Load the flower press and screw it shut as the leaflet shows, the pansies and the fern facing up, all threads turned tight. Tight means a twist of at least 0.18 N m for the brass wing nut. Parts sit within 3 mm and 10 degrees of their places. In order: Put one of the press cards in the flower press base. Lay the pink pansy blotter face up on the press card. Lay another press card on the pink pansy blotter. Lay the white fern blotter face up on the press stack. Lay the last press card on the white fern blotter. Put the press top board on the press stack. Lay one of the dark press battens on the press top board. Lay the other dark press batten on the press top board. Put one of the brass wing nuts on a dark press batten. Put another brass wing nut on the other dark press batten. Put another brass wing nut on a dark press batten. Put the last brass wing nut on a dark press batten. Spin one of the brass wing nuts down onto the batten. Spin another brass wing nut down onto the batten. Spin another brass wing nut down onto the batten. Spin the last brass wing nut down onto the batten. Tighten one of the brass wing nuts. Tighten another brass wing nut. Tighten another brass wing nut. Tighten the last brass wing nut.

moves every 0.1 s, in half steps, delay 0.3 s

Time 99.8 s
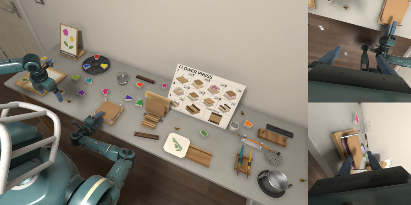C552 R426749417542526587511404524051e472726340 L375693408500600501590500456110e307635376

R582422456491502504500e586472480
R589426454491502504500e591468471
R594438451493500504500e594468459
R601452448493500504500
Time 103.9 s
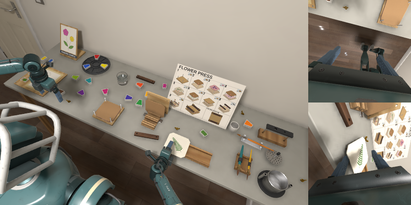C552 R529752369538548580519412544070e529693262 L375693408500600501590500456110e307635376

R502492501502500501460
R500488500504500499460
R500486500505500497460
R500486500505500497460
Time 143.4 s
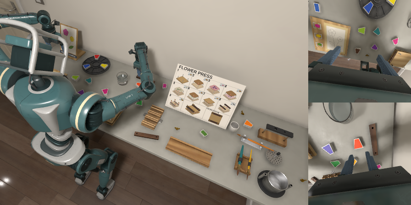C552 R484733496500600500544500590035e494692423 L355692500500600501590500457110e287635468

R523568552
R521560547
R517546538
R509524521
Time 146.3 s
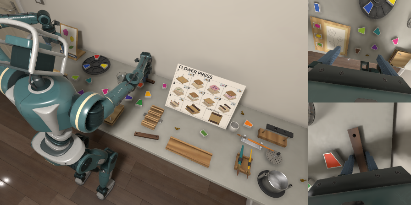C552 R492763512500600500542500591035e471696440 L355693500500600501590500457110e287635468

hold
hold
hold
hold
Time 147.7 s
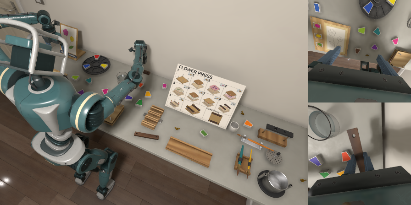C552 R479737515501600500543500590023e474686441 L355692500500600501590500457110e287635468

hold
hold
B499500500
B494497500
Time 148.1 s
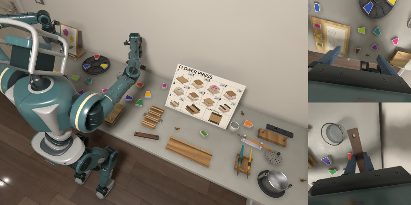C552 R475731516500600499543500590023e473683442 L355692500500600501590500457110e287635468

B484491500
B472484500
B461478500
B453474500
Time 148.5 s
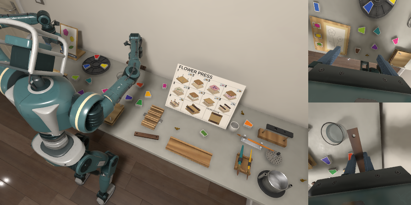C552 R475731514500600499543501590023e473683439 L355693498500600500590500457110e287635465

B447471500
B444469500
B443468500
B446469500
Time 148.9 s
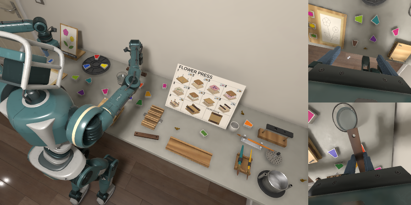C552 R476731492500600499543500590023e474683418 L357693476500600501590500457110e289635444

B450472500
B458477500
B466482500
B477487500
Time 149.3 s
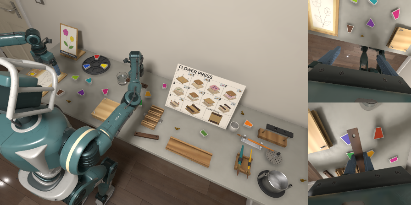C552 R478731465500600500543500590023e476683391 L359692449500600501590500457110e291635417

B489493500
hold
hold
hold
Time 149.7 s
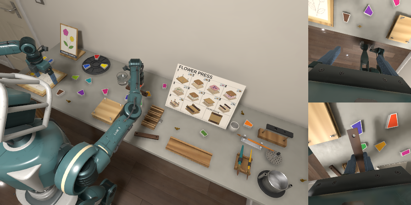C552 R479731453500600500543500590023e477683379 L360692437500600501590500457110e292635405

hold
hold
hold
R475506491
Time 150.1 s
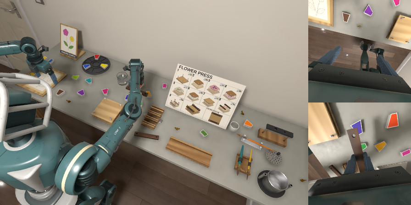C552 R479731453500600499543500590023e477683379 L360692438500600501590500457110e292635405

R449512480
R423514469
R405512462
R397512460
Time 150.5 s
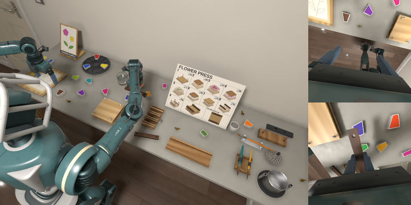C552 R474732452501600500543500590023e479686378 L360693438500600501590500457110e292635405

R401514461
R408524465
R419534470
R440532478
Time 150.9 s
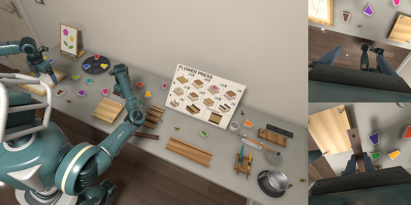C552 R454735444501600500543500590023e480693376 L360692438500600501590500457110e292635405

R460526485
R483514493
R494506498
R500500500
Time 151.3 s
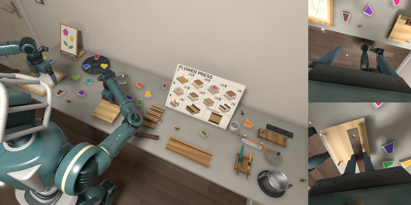C552 R440741439500600499543500590023e478699376 L360693438500600501590500457110e292635405

hold
hold
hold
R500500500502500501500
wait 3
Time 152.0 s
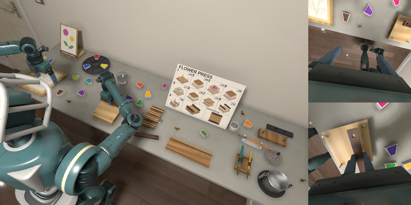C552 R440742438500600499543500590023e478700376 L360693438500600501590500457110e292635405

R500502508
R500504516
R500506529498498499500
R498508537
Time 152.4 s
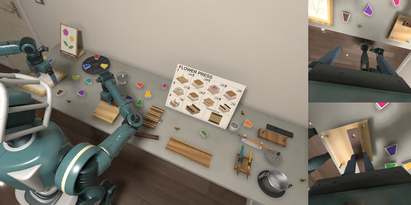C552 R440742439500600500543500590023e477700376 L360692438500600501590500457110e292635405

R499506533
R498506522500500500500
R499506512
R499506504
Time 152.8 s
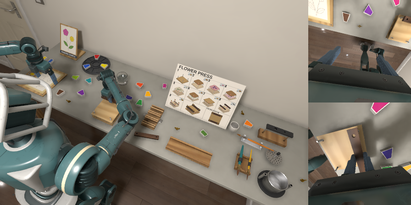C552 R440743446500600499542501591023e472698379 L360693438500600501590500457110e292635405

R500510500
R500512500
R500512500
R500508500
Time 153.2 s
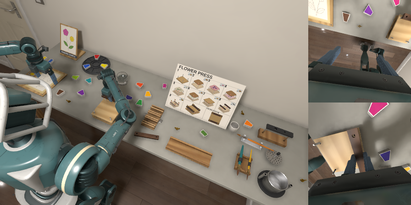C552 R439745447500600499542501591023e470698380 L360693438500600501590500457110e292635405

hold
hold
R500500500
hold
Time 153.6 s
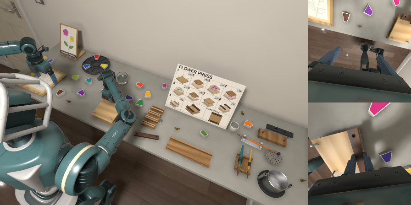C552 R439747447500600499542501591023e470699380 L360693438500600501590500457110e292635405

R500502500
R500510500
R500518500
R500522500e501504498
R500522500500500500511e501504498
R502514501e500502500
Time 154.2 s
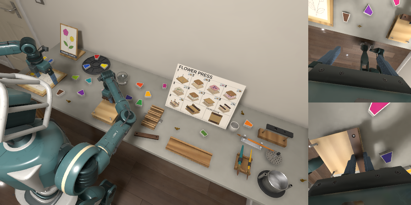C552 R439749447500600499542501591023e470700379 L360693438500600501590500457110e292635405

hold
hold
hold
hold
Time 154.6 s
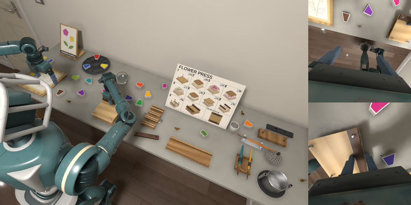C552 R440752447500600499542501591034e470700379 L360693438500600501590500457110e292635405

R498478499
R501452498
R505424495500498500500
R514412485
R540432461500494500500
R570464434500490500500e592490450
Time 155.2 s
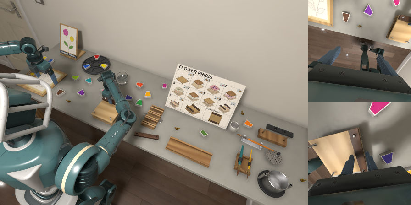C552 R440745447500600499542501591034e471696380 L360693438500600501590500457110e292635405

R589490416500488500500e610492428
R597498408500488500500e612482414
R593508409498488501500e597490408
R590514410498488501500e581498408
